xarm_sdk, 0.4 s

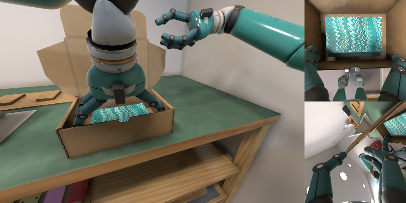R 561 -197 1103, 12 98 -14, -64 -3 -77, 43, tips 0 -30 146, 12 29 146, -12 30 147. L 437 -46 908, 41 -4 -91, -7 -100 0, 126, tips 0 94 133, 12 -92 135, -12 -92 135. Base. Head -20 25. Camera 195 -31 1060, 85 -31 -42, -34 -94 0
right.set_servo_cartesian([560.5, -196.9, 1103.1, -100.4, 38.7, -13.5])
right.set_gripper_position(289)
right.move_thumb(0.0, -30.4, 145.8)
right.move_index(11.5, 29.4, 146.4)
right.move_middle(-11.5, 29.8, 146.8)
left.set_servo_cartesian([437.0, -46.3, 908.1, 179.7, -24.6, -4.1])
left.set_gripper_position(850)
left.move_thumb(0.0, 93.5, 133.4)
left.move_index(11.5, -92.1, 134.8)
left.move_middle(-11.5, -91.8, 134.9)
base.move(0.0, 0.0, 0.0)
head.move(-19.7, 25.0)

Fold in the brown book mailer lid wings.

right.set_servo_cartesian([564.6, -137.9, 1104.9, -96.5, 37.0, -11.9])
right.set_gripper_position(288)
right.move_thumb(0.0, -29.9, 145.9)
right.move_index(11.5, 29.0, 146.4)
right.move_middle(-11.5, 29.9, 146.8)
left.set_servo_cartesian([437.0, -46.2, 908.3, 179.7, -24.6, -4.1])
left.move_thumb(0.0, 93.8, 133.1)
left.move_index(11.5, -91.5, 134.6)
left.move_middle(-11.5, -91.7, 135.0)
